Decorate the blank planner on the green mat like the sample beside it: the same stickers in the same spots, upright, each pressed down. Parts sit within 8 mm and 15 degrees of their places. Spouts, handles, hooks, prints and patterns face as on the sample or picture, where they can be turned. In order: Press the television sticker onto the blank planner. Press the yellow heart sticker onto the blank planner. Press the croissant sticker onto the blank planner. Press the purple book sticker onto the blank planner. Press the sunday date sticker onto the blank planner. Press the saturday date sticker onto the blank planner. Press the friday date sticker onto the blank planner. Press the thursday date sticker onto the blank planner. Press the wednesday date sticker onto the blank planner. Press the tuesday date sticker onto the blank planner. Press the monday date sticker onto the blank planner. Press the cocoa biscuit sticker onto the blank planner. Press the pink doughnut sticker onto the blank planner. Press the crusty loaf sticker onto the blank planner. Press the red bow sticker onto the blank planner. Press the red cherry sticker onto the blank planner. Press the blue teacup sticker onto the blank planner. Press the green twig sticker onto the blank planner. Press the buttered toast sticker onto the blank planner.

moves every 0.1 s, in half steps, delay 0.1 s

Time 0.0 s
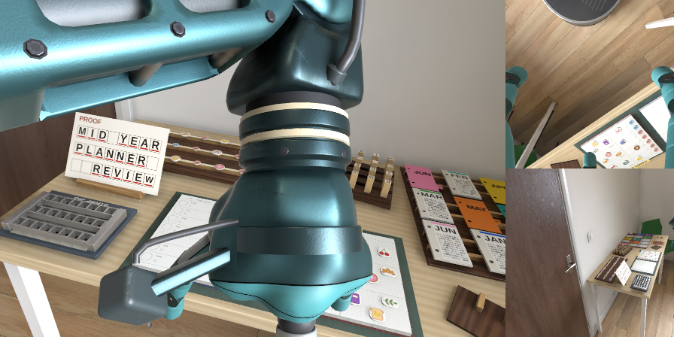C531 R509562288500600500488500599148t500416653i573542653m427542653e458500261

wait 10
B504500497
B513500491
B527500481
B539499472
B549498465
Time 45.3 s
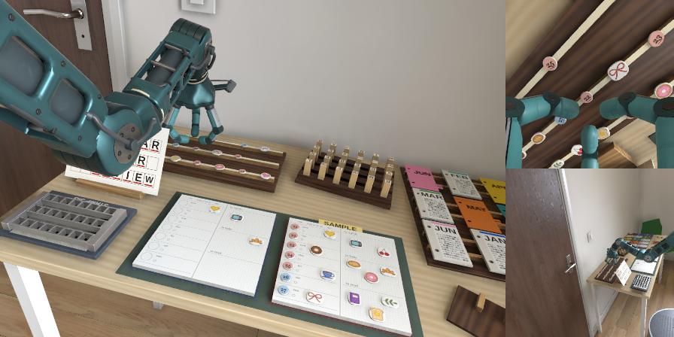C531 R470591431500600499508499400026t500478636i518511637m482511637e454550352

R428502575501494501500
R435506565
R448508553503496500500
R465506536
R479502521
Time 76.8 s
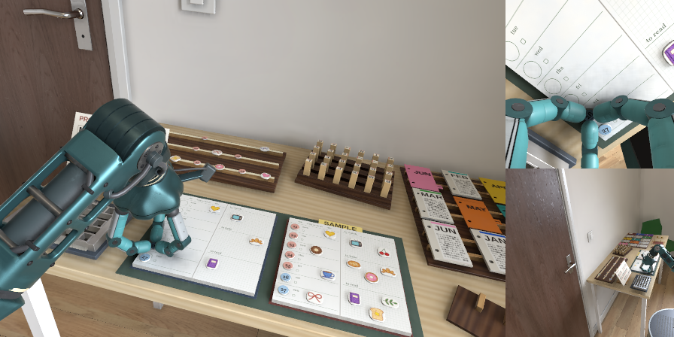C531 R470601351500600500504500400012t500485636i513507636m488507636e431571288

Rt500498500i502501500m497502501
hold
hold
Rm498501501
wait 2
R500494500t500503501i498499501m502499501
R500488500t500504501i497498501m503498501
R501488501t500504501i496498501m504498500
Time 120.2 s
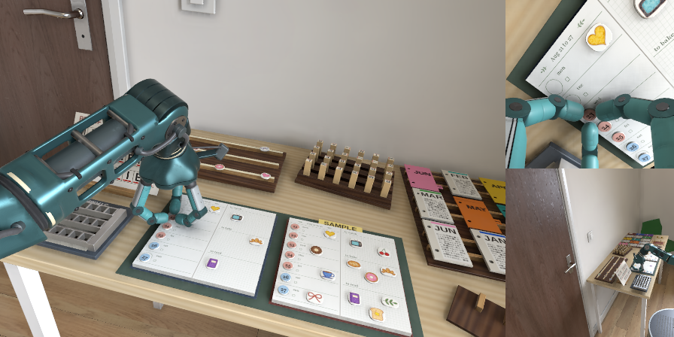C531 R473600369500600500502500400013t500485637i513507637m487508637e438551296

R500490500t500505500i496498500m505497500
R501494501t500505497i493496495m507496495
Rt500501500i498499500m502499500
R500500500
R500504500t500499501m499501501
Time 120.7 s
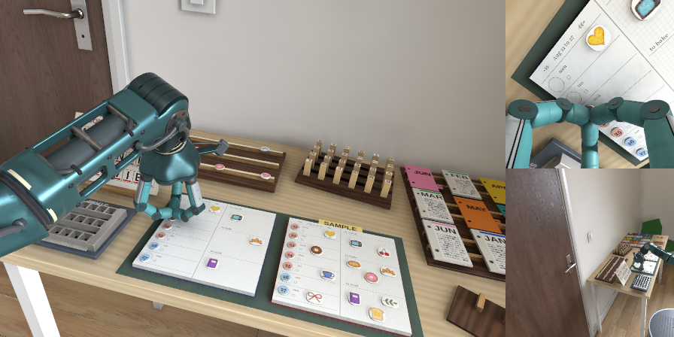C531 R474599369500600500501500400003t500490636i508505636m492505636e438551296

R500508500
R500510500
R500508500
R499506499
hold
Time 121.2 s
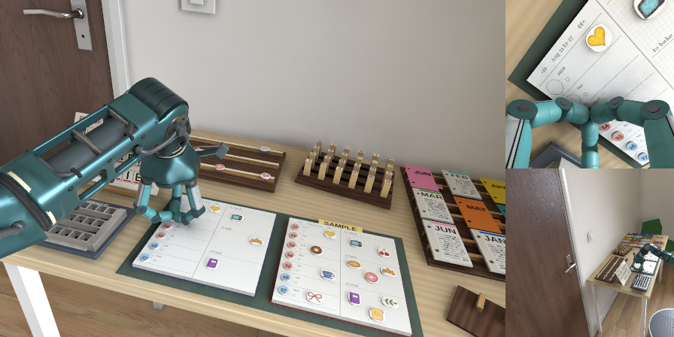C531 R474600369500600500501500400003t500490636i508505636m491505636e438551296

hold
R499502499t500500501m500500501
R499496499
R500490500
R501484504t500497500i503501500m498501500
R510476518t500492500i507504500m493504500
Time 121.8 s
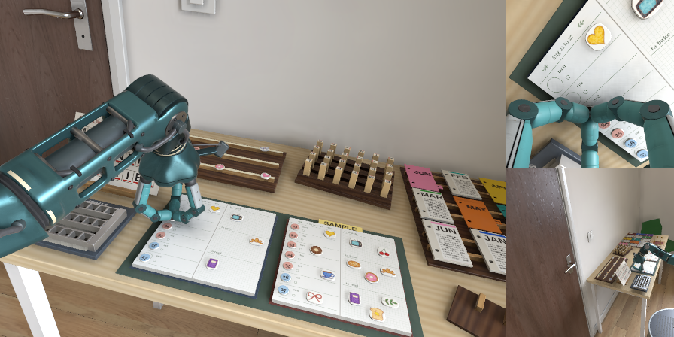C531 R474598369500600500501500400006t500488637i510506637m490506637e438551297

R520472537500498500500t500492500
R530474558i505503500
R536478575500496500500
R539482583500496500500
R539484586500496500500
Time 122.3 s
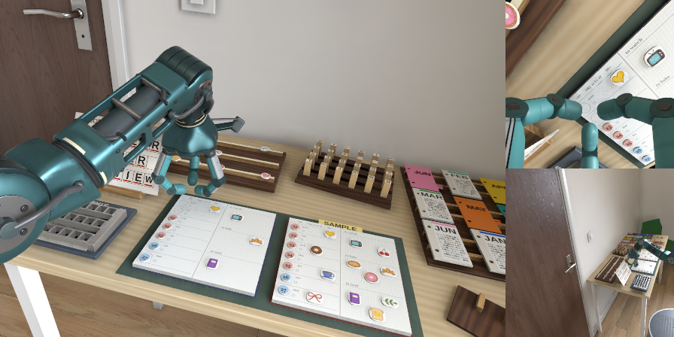C531 R482592385500600500504500400020t500482637i516509637m484509637e448548313

R534488588500496500500
R526494590503494500500
R510500592503494500500
R492500591501496499500
R471500586501496499500
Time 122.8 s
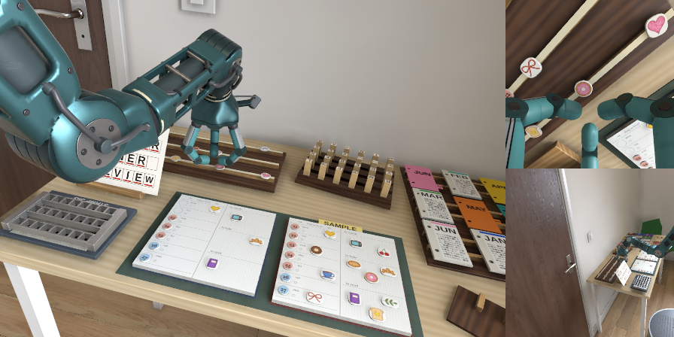C531 R487591410500600499509499400020t500481637i516509637m484509637e458539334

R457502581501496499500
R454506567501496499500
R458508554
R470506535501498501500
R482502521
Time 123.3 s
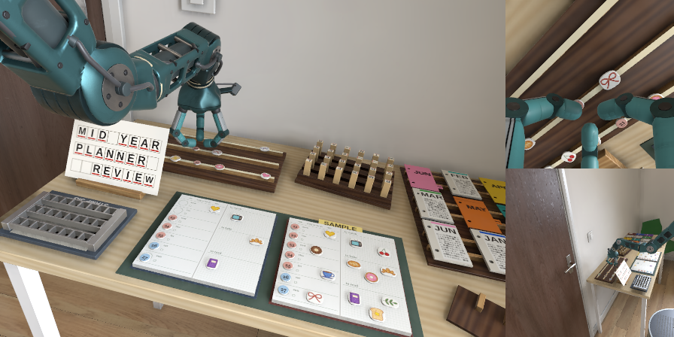C531 R476592427500600499512499401020t500481637i516509637m484509637e456532347

R492502509
hold
hold
R500516500503500503500
R500530500503500506500
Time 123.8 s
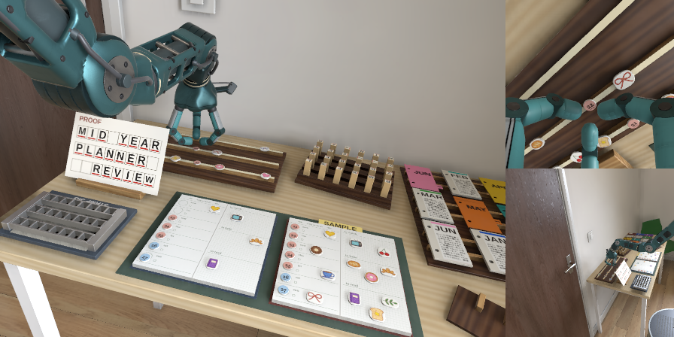C531 R475595428499600501512501401020t500481637i516509637m484509637e456531348

R501526499
R501512501
hold
hold
Rt500504500i498499501m503498500
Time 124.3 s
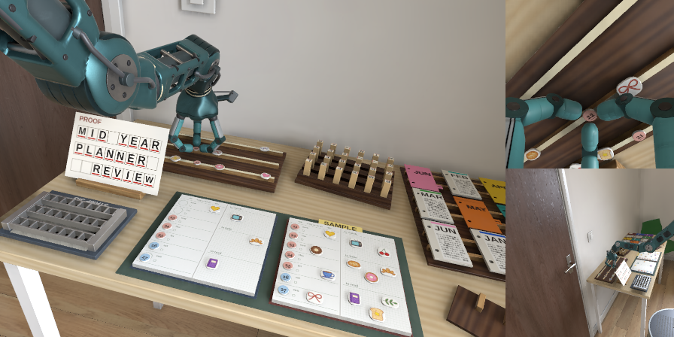C531 R475597428498600501512502401020t500481637i516509636m484509637e456531348

Rt500506500i496498501m505497500
hold
Rt500504499i496498500
Rt500501499i499499499m503499498
Rt500502497i497498497m505497496
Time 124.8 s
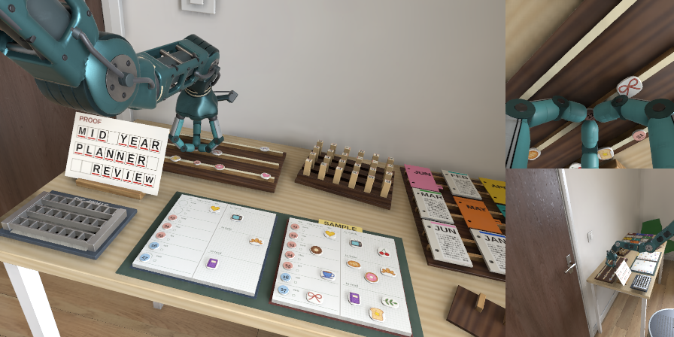C531 R475597428498600501512502401010t500487637i512507636m488507637e456531348

hold
Rt500503498i496498498
Rm505497497
hold
hold
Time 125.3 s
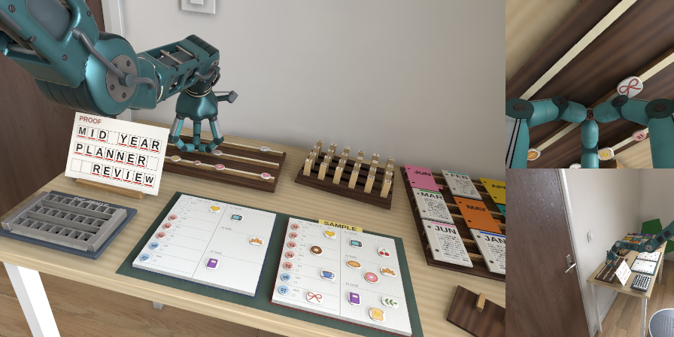C531 R475597428498600501512501401010t500487636i512507636m489507637e456531348

R500494500500500497500
R503486497497500494500t500504498
R513478484
R527472467t500503498
R544476445500498500500
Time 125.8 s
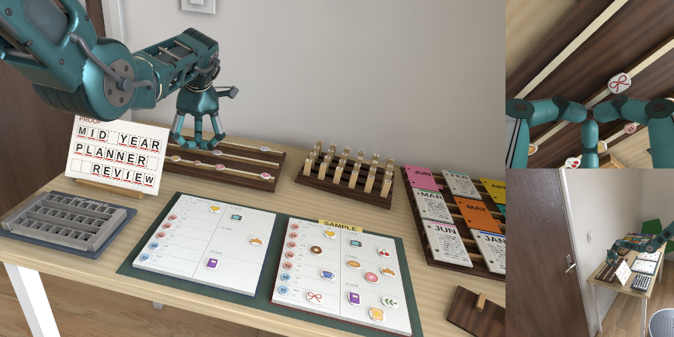C531 R478593425500600500512500401010t500487636i512507636m489507637e456533345

R551482426
R543492414t500504498i495497497
R528502407t500504497i495497496m506496496
R504510402t500505497i494496496
R481516403500498500500i494496496
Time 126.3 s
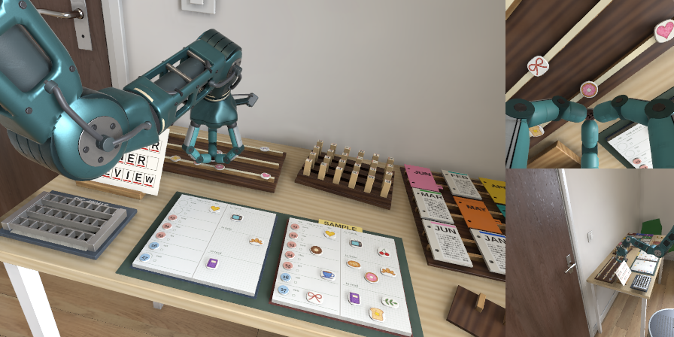C531 R486592398500600501513501401010t500487636i512507636m489507637e455543327

R467518405i494496496
R460516410i494496496
R460512421
R466512435
R479508456497498500500t500504497i495497496m505496496
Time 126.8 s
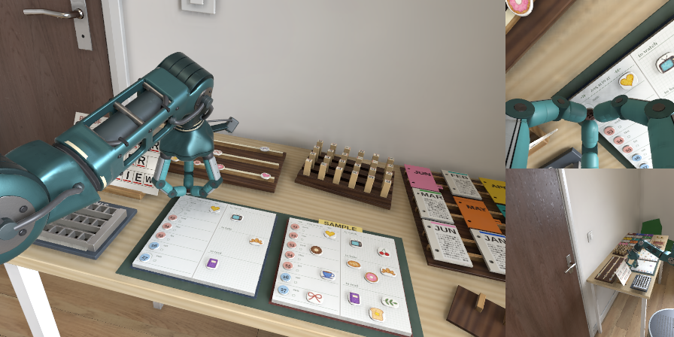C531 R476595378500600501514501401010t500487637i512507636m489507637e444550305

R487504476t500503498i496497497m505497497
R493502490499500501500i496497497
R497502497i496497497
Ri496497497
hold
R500502500
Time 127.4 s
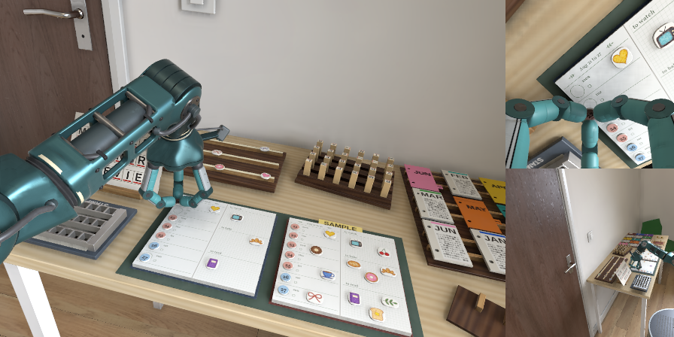C531 R474596375500600500514500401010t500487637i512507636m489507637e442550302

R500512500500506500500
R501522499500512500500
R500522500500512500500
R500516500
R500510500
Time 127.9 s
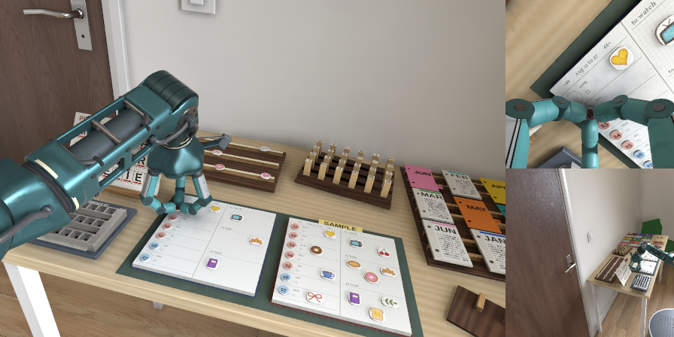C531 R475600374500600500507500400010t500487637i512507636m489507637e441550301

Rt500502498i497498498m503497497
R500502500t500501499i499499499m501499499
Rt500499500i501500500m499500500
Rt500498500i501501500m499501500
Rt500497500i502501500m498501500
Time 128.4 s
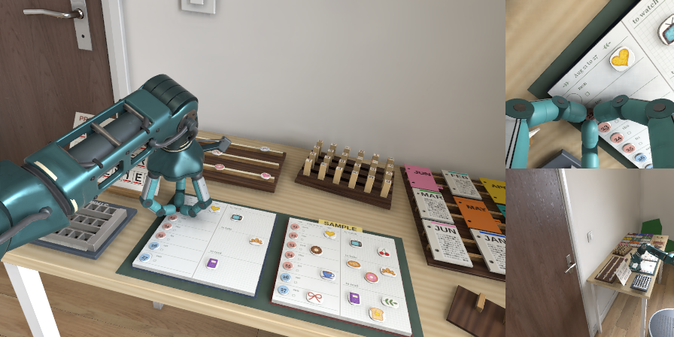C531 R475601374500600500507500400011t500486636i512507636m489507636e441550301

Ri502501500m497501501
Ri502501500
Rm498501501
Rm498501501
Rm497501501
hold
Rt500503501i498499501m501499501
R500494500t500505500i496498500m504498500
R500490500
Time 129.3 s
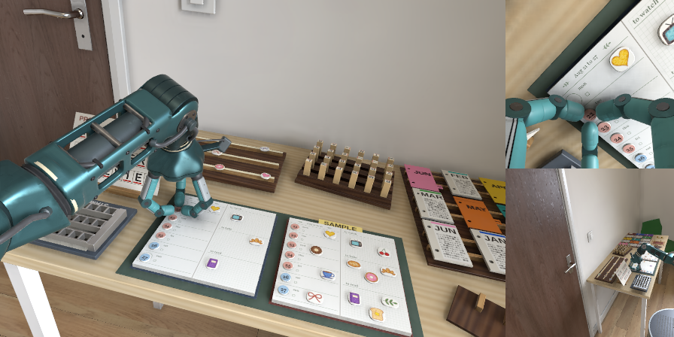C531 R475600374500600500507500400012t500487637i513507637m487507637e441551301

R501490501t500501500m502499500
R501494501500502500500t500504497i494496496m507496495
Rt500501500i499499500m502499500
Rt500502499i497498498m504498498
R500504500t500506497i492496495m507496495
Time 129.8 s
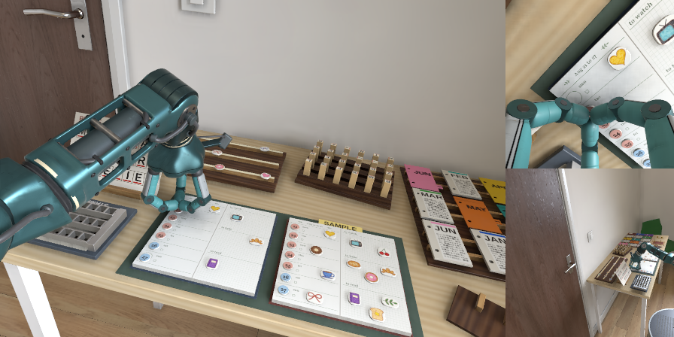C531 R475599375500600500506500400002t500490635i508505635m492504635e441550301

R500508500t500501500i499499500m501499500
R499510499t500499502i501501503m498501502
R499508499
R500506500i501501501
Rt500499501
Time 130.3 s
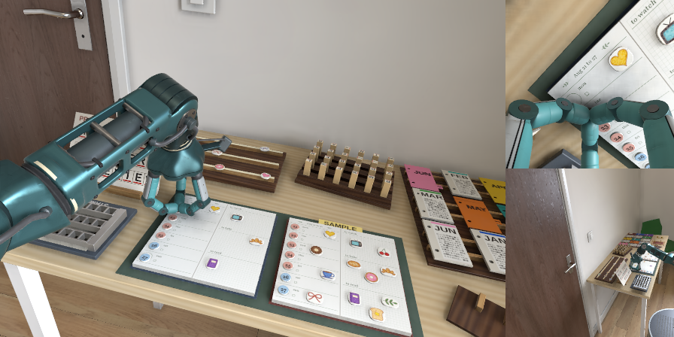C531 R475600374500600500506500400001t500491636i508504636m492504636e441550301

Rm499501501
Ri501501501
R500504500t500498501
R500500500i501501502m498501502
R500496500
R500490500t500499501
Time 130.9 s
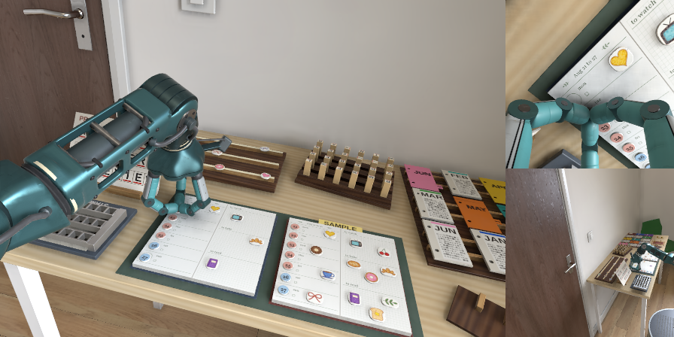C531 R475600374500600500507500400004t500489636i509505637m491505637e441551301

R501484501t500497500i503502500m497502500
R509476517500498500500t500492500i507504499m493504499
R520472537500496500500
R531474556500494500500
R539478572500492500500
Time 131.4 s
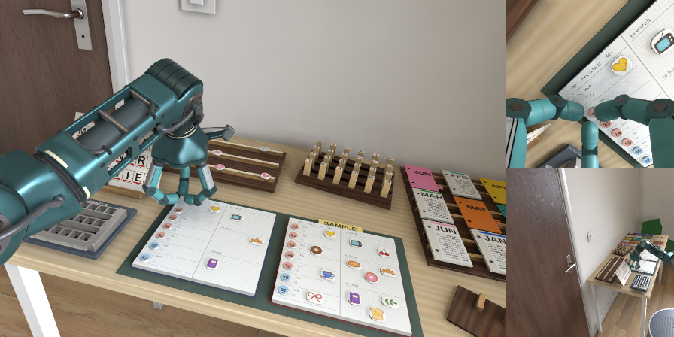C531 R479594382500600500509500400019t500482637i515509636m484509636e446549309

R536482583500492500500
R530484586500492500500
R516490589500490500500
R500498588501492499500
R481504571501494499500
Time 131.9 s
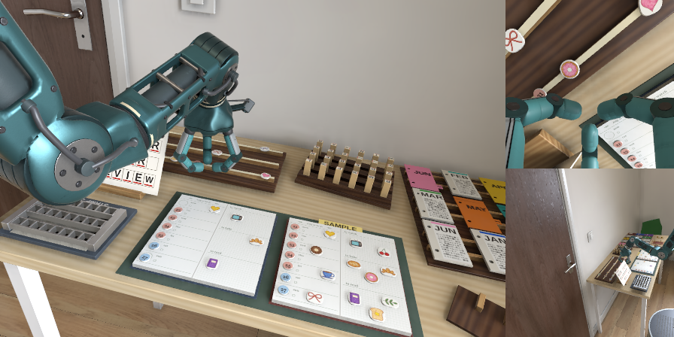C531 R485591403500600499517500401021t500481637i516509636m484509636e457542331

R465508550501494499500
R465506527
R476504510501498501500
R487502501501498501500
hold
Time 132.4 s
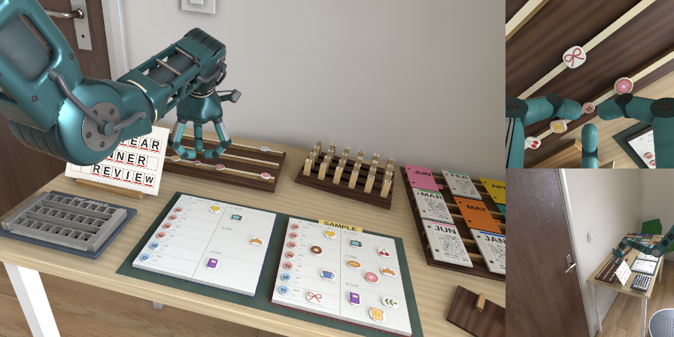C531 R478592413500600500520500402021t500481637i516509636m484509636e455540335

hold
hold
R500516497500500503500
R500532494501500504500
R501526496
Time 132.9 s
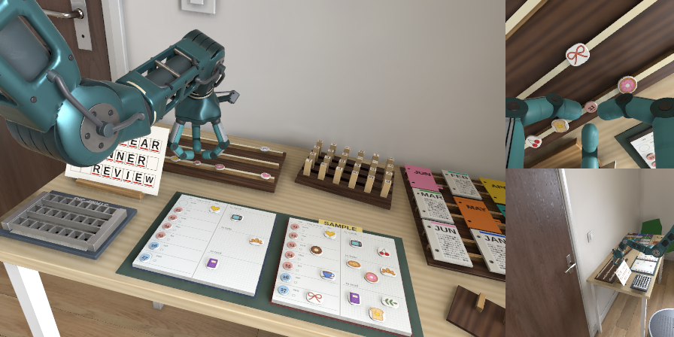C531 R478596412498600501521501402021t500481637i516509636m484509636e455540334

R499512499501500501500
R499504501
hold
hold
Rt500504500i498499501m502499500
Rt500506500i497498501m504498500
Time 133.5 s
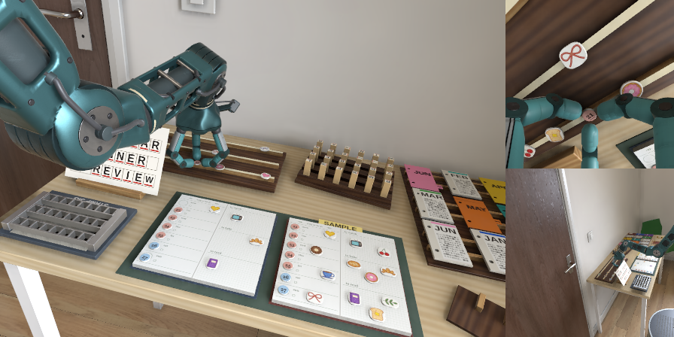C531 R478597412498600501521502402019t500482637i515509636m484509636e455540334

hold
Rt500504500i496498501m504498500
Rt500500499i499500500m501500499
Rt500502498i498499498m503499498
Ri498499498m503498497
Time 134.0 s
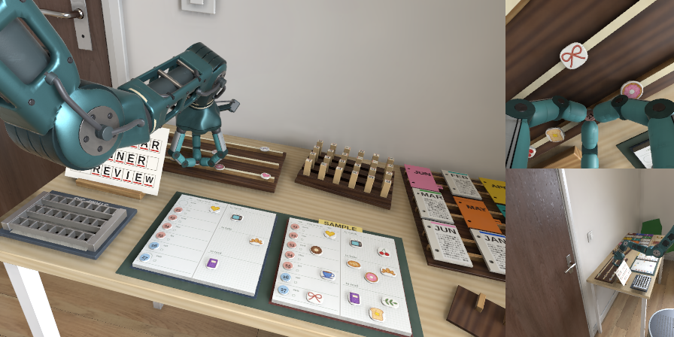C531 R478597412498600501521502402011t500487636i512507636m488507636e455540334

Rt500504498i496498498m505497497
Ri495497498
Rm506497497
Ri495497497
R500500500t500505497
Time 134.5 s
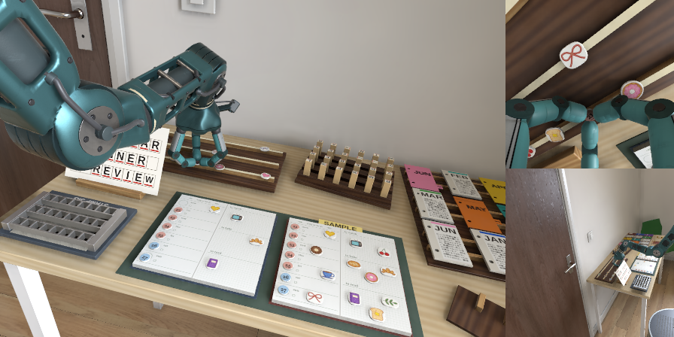C531 R478597412498600501521502402010t500487636i512507636m488507636e455540334

R500494500499500499500
R504486499499500496500
R521476496499502496500
R540474486
R542484455500504500500
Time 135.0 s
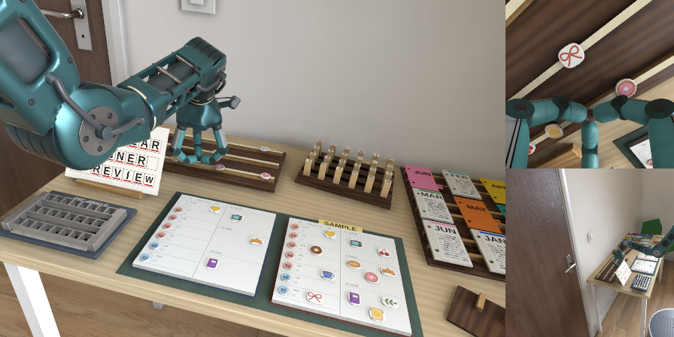C531 R482593411500600500520500402010t500487636i512507636m488507636e457540334

R529500422500506500500
R498510402500506500500
R471512401500506500500
R460512415
R459512434499504499500
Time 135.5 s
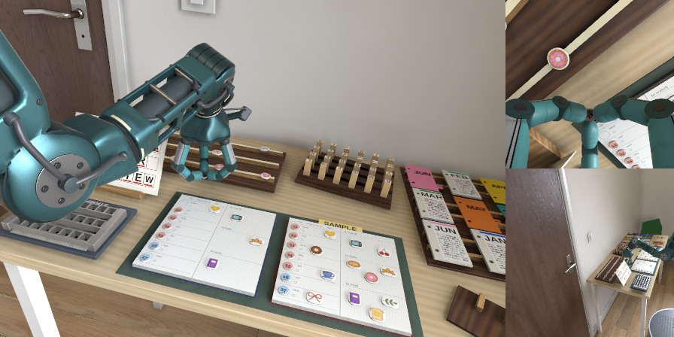C531 R482594389500600501515501401010t500487636i512507636m488507636e449548314

R470510456
R483506475499502501500
R494502489
hold
R500500500
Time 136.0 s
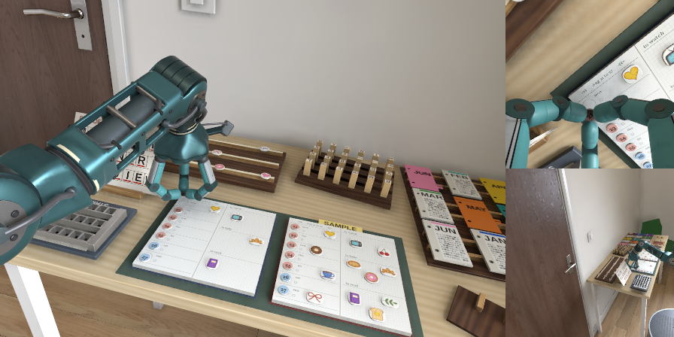C531 R476596380500600500513500401010t500487636i512507636m488507636e444550307

hold
R499502501
R500512500500508500500
R501522501500514500500
R500522500500512500500
R500516500
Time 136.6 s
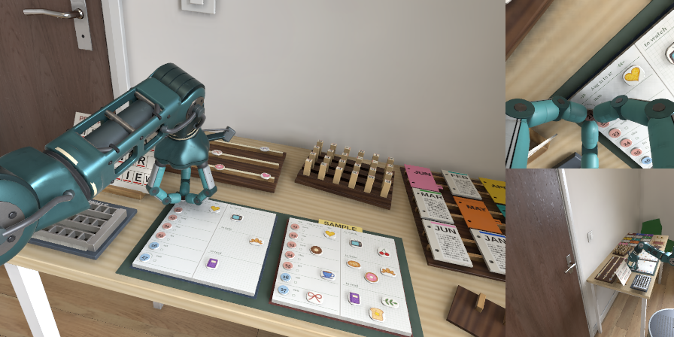C531 R476599380500600500506500400010t500487636i512507636m488507636e444550306

R500510500500502500500
Rt500503498i496498498m505498497
R500502500t500501499i499499499m502499499
Rt500499500i501500500m499500500
Rt500498500i501501500m499501500
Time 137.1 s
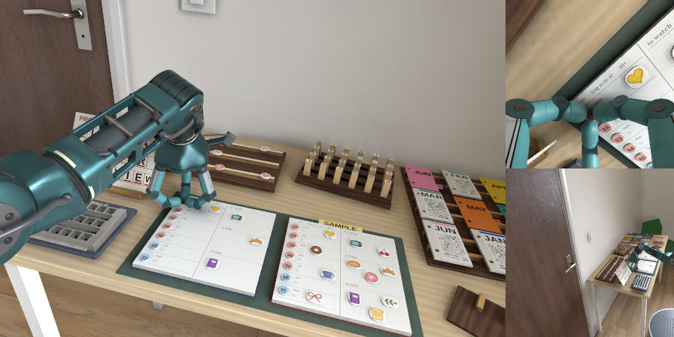C531 R476601380500600500505500400010t500487636i512507636m488507636e444550306

Rt500497500i502501500m498501500
Ri502501500m497502500
Ri502501500
Ri502501500m498501501
Rt500499501
Rm499501501
hold
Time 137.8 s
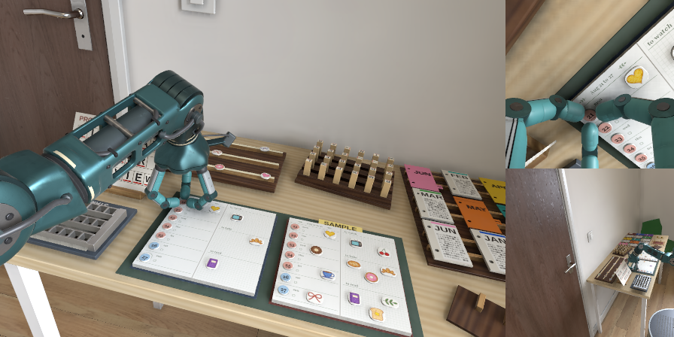C531 R476601380500600500505500400016t500484636i515509636m486508636e444550306

R500500500t500502501i498499501m501499501
R500494500t500504501i497498501m504498501
R500490500t500505500
R500490500i496498500m505497500
R500492500t500502498i496498497m504498497
Rt500507495i490494493m510494492
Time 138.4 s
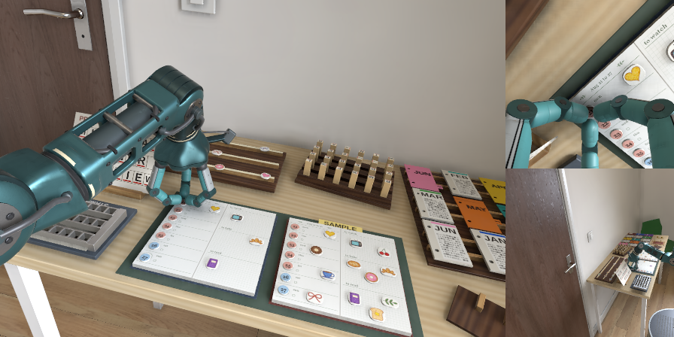C531 R476599380500600500505500400005t500490636i510506636m491505636e444550306

R500502500t500501500i499499499m502499499
R500506500t500503498i495497497m505497497
R500508500t500498502i500500502m499501502
R500508500
R500508500
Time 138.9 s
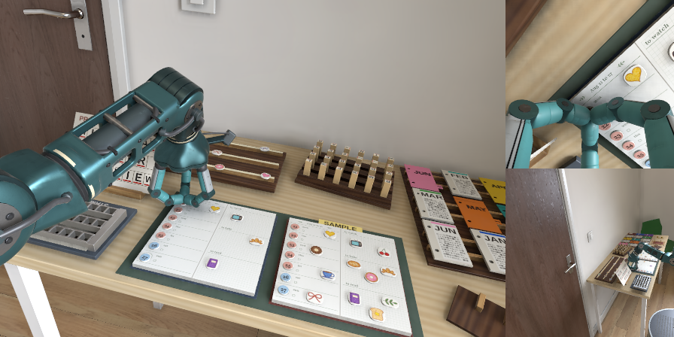C531 R476600380500600500505500400002t500491636i508505636m492505636e444550306

hold
hold
R500502500i501500501
R500496500t500499501m499501501
R500490500
R503484503t500497501i503502501m497502501
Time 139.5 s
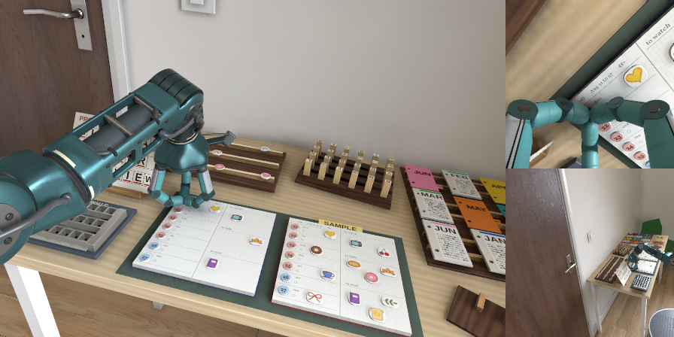C531 R476600380500600500505500400003t500490636i509505636m492505636e444550306

R511476517t500492500i507504500m493504500
R521472535500498500500t500489500i510506500m490506500
R536474558500494500500
R541478575500492500500
R539480586500492500500
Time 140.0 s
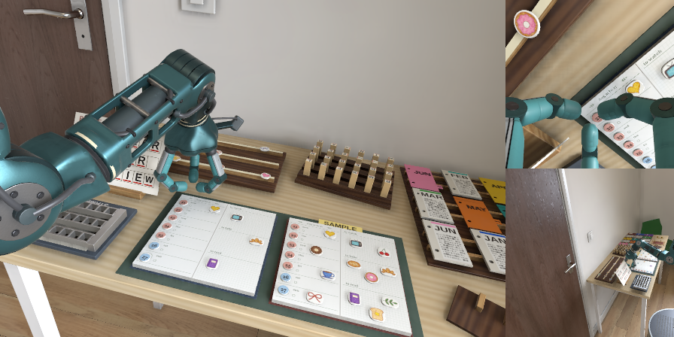C531 R482593390500600500508500400025t500479637i518510637m482510637e451547319

R527484592500492500500
R505490592501492499500
R479494589501492499500
R452498577501492499500
R431500564501492499500
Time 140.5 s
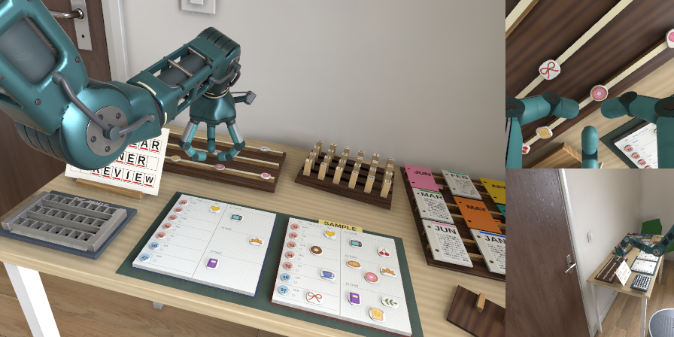C531 R484590414500600500515500401028t500478637i519511637m481511637e457537339

R420500553500494500500
R414498544501494501500
R411500539503492500500
R411500536503492500500
R410500534500492500500
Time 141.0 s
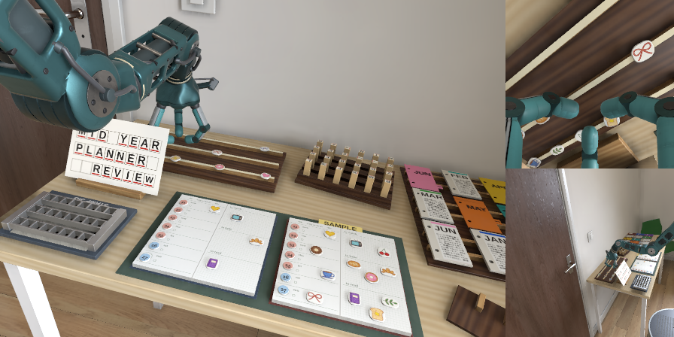C531 R461591427500600500523500403028t500478637i519511637m481511637e448534346

R411502533500492500500
R421506529500494500500
R434508524501494501500
R455506517
R475504509
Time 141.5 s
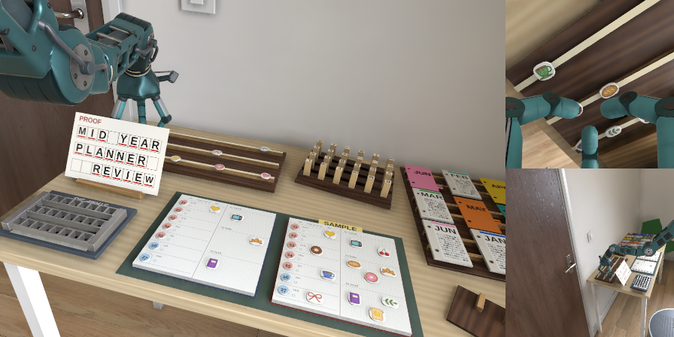C531 R439592436500600500529500404028t500478637i519511637m481511637e441530353

R490502504500498500500
hold
R500500500
hold
R501502499500500503500
R501516499501500507500
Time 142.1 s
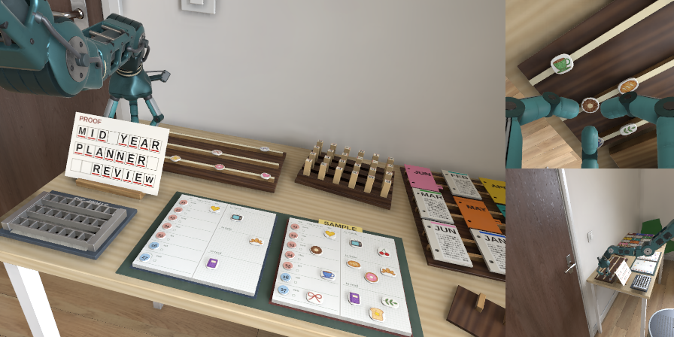C531 R437592436500600500530500404028t500478637i519511637m481511637e440529354

R503528497503502511500
R501524499
R500512500501500504500
R499504501
hold
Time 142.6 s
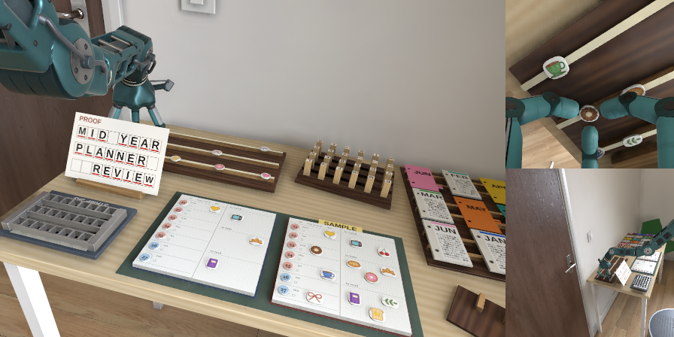C531 R437597436494600502529504404027t500478637i519511636m481511637e442529353

hold
Rt500504500i498499501m503498500
Rt500506500i496498501m505497500
hold
Rt500504500i496498501m504498500
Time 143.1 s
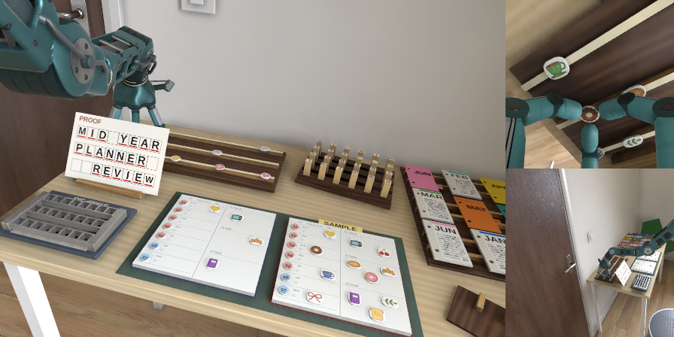C531 R437597436494600502529504404019t500483637i516509636m485509637e442529353

Rt500500499i499500500m502499499
Rt500502498i497499498m503498497
Rt500503497i496498497m505497496
hold
Rt500502499i498499499m503498498
